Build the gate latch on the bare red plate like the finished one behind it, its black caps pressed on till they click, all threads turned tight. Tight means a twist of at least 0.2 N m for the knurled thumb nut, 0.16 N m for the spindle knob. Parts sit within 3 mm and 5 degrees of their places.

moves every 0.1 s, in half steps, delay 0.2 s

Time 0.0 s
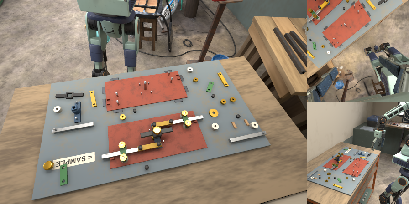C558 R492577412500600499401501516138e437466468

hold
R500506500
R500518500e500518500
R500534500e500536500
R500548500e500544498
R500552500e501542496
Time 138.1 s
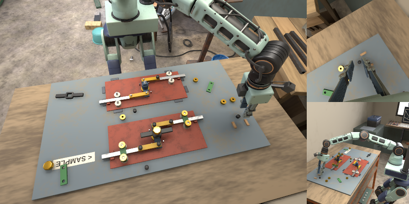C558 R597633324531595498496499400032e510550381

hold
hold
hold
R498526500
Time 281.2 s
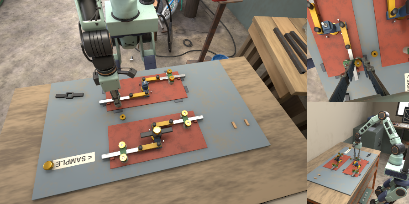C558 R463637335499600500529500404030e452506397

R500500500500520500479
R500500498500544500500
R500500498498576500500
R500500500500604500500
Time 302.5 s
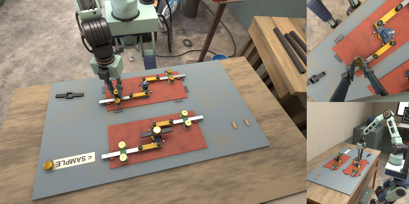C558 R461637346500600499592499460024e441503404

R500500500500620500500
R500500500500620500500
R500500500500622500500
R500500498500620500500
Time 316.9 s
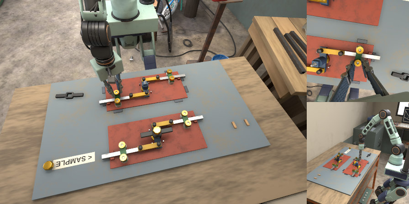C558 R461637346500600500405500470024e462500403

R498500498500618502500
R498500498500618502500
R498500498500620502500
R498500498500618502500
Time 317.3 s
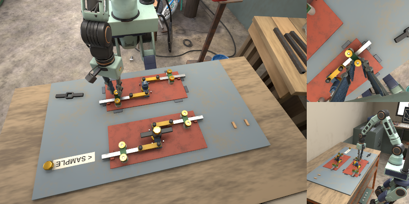C558 R461637346500600500416500555024e469501403

R498500498500620502500
R498500498500618502500
R498500498500618502500
R498500498500620502500
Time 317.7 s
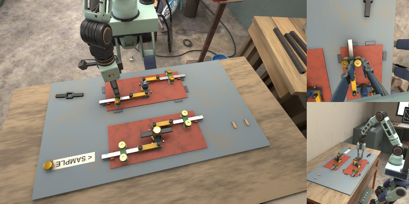C558 R461638346500600499479501598024e477502403

R498500498500618502500
R498500498500618500500
R498500498500618500500
R498500498500612500500
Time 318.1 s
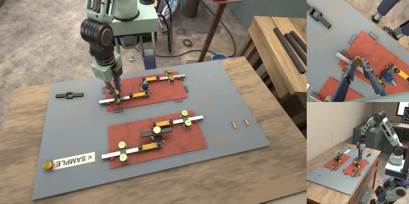C558 R461638346500600499563501578024e486504403

R498498498500572500500
hold
R498500500500504502500
hold
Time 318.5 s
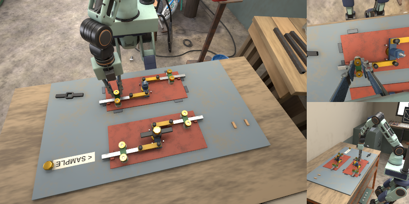C558 R461638346501600499594500535023e491506402

hold
R498500500500534500500
R498500500500562500500
R498500500500546502500
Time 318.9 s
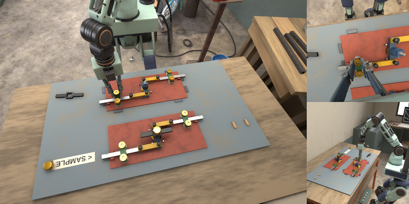C558 R461638346500600499597500525023e493507402

R498500500500520502500
hold
R498498502500502500500
hold
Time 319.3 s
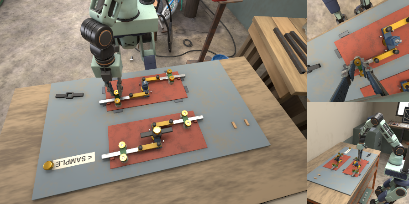C558 R461638346500600499600500505022e495508402

hold
R498498502500502500510
R498498502500502500507
R500500502500500500500
hold
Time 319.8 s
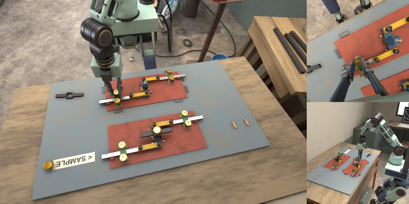C558 R460637346500600499600500504032e495508402

hold
R500500500
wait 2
R496476499500498500500
R486452499500488500508
R449448502500456500500
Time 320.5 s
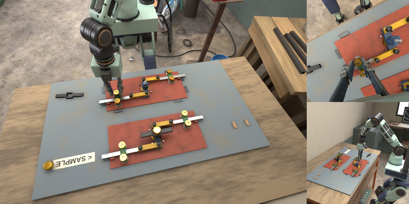C558 R461637346500600499600500505030e495507403

R408460501500422500517
R382474500502404500500
R377488503502398500505
R375502503500394500500
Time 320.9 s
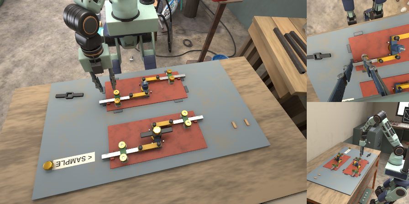C558 R446627346500600499590501544047e482502404

R373510502500394500500
R379518501500398500500
R391526502500408500500
R422532502500434502500
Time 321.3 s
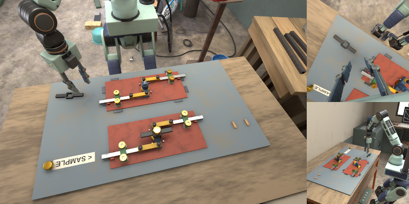C558 R419628347500600500533500594051e461504399

R459532502498464502500
R485520501498484502500
hold
hold
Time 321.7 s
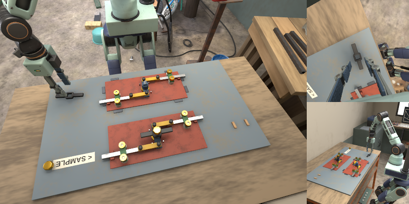C558 R405634347500600500491500600051e452508395

R500500498
hold
hold
hold
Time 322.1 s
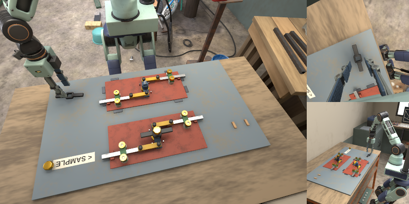C558 R404635347499600499490501600051e452508395

R500524500
R500548498
R500550498
R498534500
R498516502
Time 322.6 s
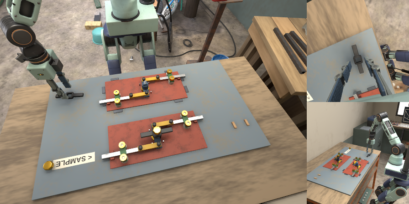C558 R404642346500600499490501600051e450511392

R500506500
hold
hold
R500500500500500500470
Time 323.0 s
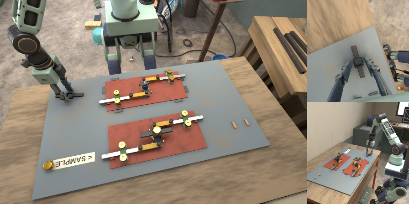C558 R404644347499600499490501600051e449513391

hold
hold
hold
hold
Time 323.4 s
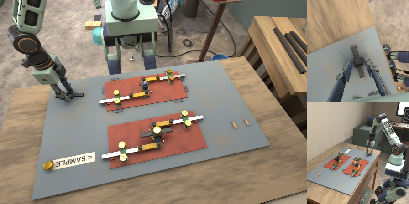C558 R404644347499600499490501600034e449513391

hold
hold
hold
R512478500
R530456504500498500500
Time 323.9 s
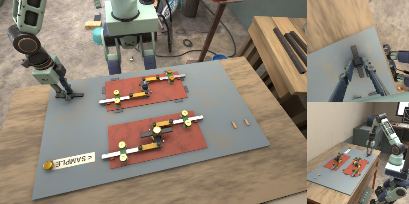C558 R404644347499600499490501600033e449513391

R565444510
R598444512502496500500
R620452515502494500500
R625460516
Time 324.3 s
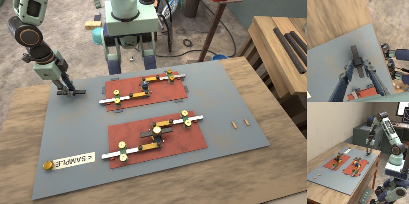C558 R414636348499600499489501599033e459504399

R631466519500496498500
R631470517500494498500
R629474517502494498500
R629478517502496498500
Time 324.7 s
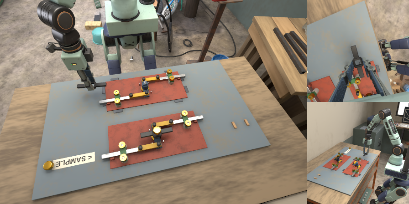C558 R442627352499600499485501599033e471496411

R631482517500496498500
R629486517500494498500
R625492516500494498500
R616500514500496498500
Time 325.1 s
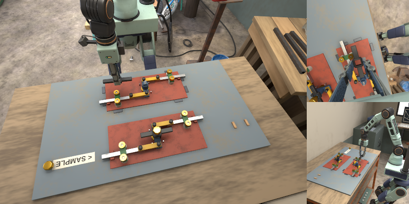C558 R470623355499600499482501598033e480493420

R582512511
R546522505500498498500
R518516502
hold
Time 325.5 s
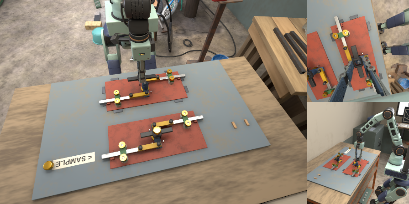C558 R493625358500600499479500598033e486494421

hold
hold
R500500500
hold
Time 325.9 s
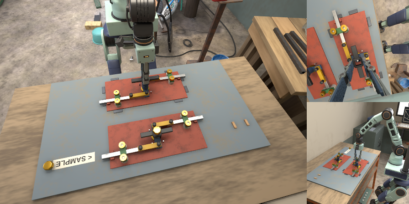C558 R493626358500600499479501598033e486494421

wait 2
R501506496506500511500
R504514493512500521500
R508520493512500521500e557534473
R505518497509500516500
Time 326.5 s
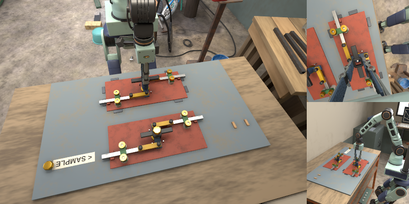C558 R493627358495600502479497598033e491497418

R502512500
R500508500502500502500
R497504504
R497502505
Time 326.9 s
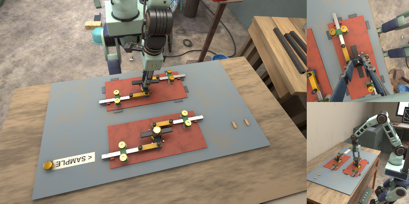C558 R494630357485599508480489597033e498501415

R495500505
R491502502
R494502501498500498500
R496506501497500495500
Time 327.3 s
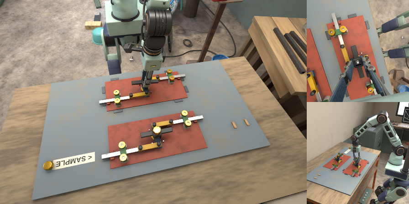C558 R494631358486599508480489597033e497501415

R496506501494500491500
R496506501491500486500
R498506502489500483500
R498506500491500486500
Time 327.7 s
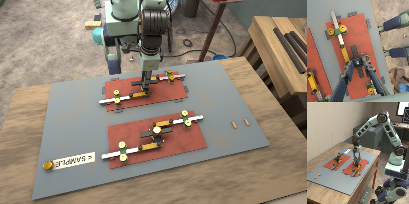C558 R493632358492600504479494598033e493498416

hold
hold
hold
R500502500500500500510
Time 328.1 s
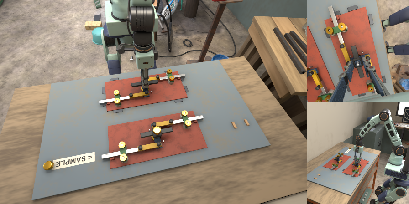C558 R493633358500600499479501598033e489497417

R500502500500500500508
hold
hold
hold
